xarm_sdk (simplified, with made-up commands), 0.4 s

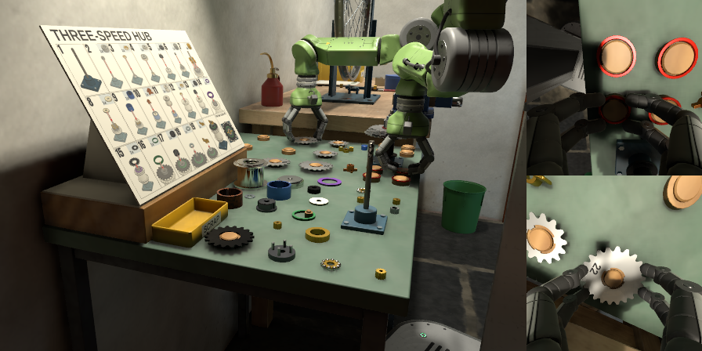R 550 -28 824, 1 0 -100, 58 82 0, 69, tips 19 -42 146, 18 43 146, -18 42 146, -18 -44 146. L 177 76 807, 0 0 -100, 93 38 0, 22, tips 19 20 130, 18 -19 130, -18 -18 131, -18 19 130. Base. Camera -244 1046 1111, 64 -71 -30, -74 -67 1
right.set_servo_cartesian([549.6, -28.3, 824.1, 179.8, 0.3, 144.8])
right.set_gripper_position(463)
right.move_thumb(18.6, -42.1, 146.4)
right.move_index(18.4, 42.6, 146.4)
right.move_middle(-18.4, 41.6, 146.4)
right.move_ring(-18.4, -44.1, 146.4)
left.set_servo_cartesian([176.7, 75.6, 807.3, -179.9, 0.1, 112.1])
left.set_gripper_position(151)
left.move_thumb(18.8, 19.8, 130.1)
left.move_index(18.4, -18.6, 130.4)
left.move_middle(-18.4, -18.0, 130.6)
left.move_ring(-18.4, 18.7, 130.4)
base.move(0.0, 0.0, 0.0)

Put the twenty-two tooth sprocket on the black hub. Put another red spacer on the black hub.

right.set_servo_cartesian([536.2, -27.4, 847.0, 180.1, 0.0, 144.8])
right.set_gripper_position(364)
right.move_thumb(18.6, -31.3, 145.4)
right.move_index(18.4, 22.5, 144.3)
right.move_middle(-18.4, 22.6, 144.3)
right.move_ring(-18.4, -21.3, 143.4)
left.set_servo_cartesian([180.0, 81.5, 851.1, -179.9, 0.0, 112.1])
left.set_gripper_position(54)
left.move_thumb(18.7, 17.7, 128.7)
left.move_index(18.4, -12.5, 128.0)
left.move_middle(-18.4, -12.7, 127.8)
left.move_ring(-18.4, 12.9, 127.6)
base.move(-0.1, 0.0, 0.0)
